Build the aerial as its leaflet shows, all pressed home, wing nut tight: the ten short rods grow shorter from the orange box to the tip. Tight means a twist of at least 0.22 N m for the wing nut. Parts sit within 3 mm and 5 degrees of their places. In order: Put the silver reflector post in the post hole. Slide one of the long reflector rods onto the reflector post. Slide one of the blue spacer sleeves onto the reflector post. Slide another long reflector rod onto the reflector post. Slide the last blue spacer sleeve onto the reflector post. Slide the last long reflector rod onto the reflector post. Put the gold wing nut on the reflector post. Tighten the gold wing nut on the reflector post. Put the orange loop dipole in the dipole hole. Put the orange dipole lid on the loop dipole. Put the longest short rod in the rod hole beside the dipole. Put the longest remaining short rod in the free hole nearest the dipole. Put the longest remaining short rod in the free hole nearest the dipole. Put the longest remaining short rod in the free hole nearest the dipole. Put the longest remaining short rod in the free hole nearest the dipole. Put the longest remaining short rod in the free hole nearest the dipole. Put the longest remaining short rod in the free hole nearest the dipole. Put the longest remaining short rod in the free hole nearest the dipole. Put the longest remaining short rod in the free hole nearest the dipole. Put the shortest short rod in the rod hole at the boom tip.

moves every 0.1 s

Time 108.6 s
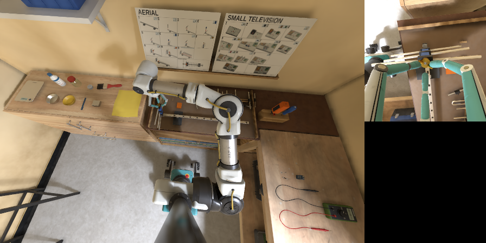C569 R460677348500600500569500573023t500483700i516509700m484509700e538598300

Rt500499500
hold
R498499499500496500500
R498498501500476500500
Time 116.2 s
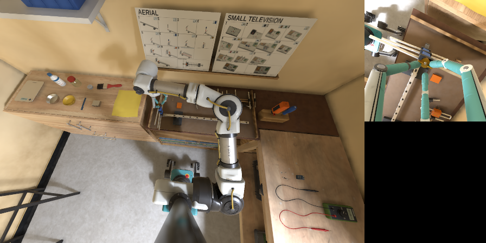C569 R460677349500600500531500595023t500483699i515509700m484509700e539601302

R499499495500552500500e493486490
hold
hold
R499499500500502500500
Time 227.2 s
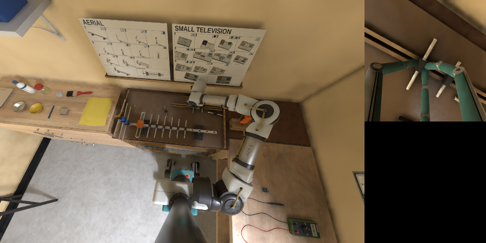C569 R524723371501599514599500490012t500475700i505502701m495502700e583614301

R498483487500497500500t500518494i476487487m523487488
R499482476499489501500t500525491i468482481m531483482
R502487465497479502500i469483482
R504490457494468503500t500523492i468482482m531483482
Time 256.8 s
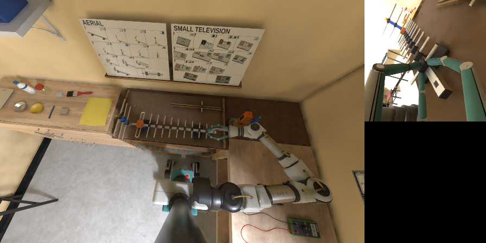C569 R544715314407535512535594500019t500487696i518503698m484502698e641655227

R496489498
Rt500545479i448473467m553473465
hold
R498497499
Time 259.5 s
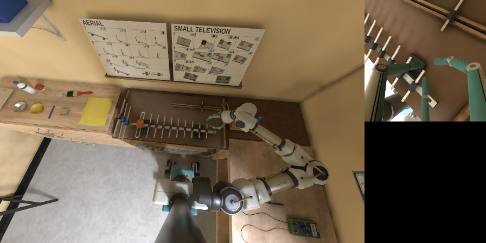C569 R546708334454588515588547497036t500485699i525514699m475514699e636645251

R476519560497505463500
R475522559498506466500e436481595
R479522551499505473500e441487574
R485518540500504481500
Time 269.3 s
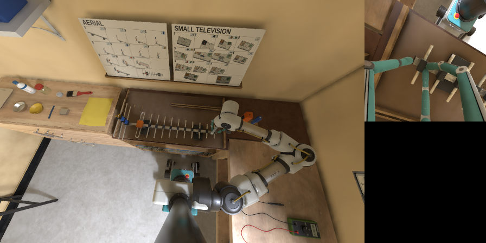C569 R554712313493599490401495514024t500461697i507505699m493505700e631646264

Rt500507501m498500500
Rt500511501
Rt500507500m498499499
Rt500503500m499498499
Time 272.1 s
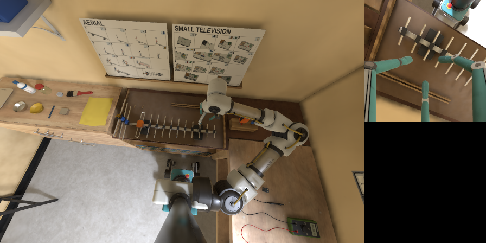C569 R533682326497600496401498514064t500462699i533519699m466519699e613627285

done
